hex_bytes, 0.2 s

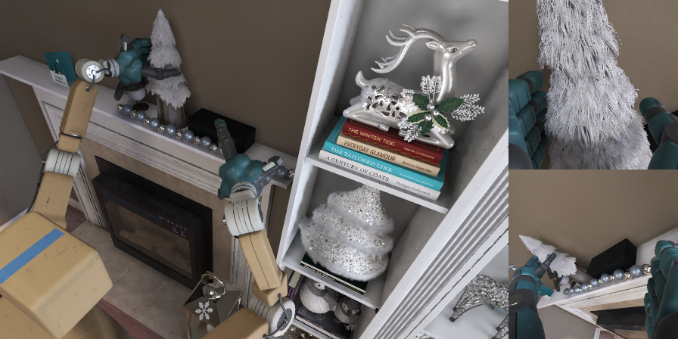R 8 561 725, -5 9 100, 65 76 -4, 156, tips 0 -96 181, 43 93 184, 14 93 184, -14 93 184, -43 93 184. L -311 523 1192, 74 11 67, 65 15 -74, 131, tips 0 80 180, 43 -76 184, 14 -76 184, -14 -76 184, -43 -76 184. Camera 2107, 5 66 75, 100 -8 0

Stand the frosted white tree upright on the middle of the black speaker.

8028038008008008000008008008008008008008008008008008008008008008008007FD8088008008002B58008008008008117FF8008117FF8008117FF8008117FF
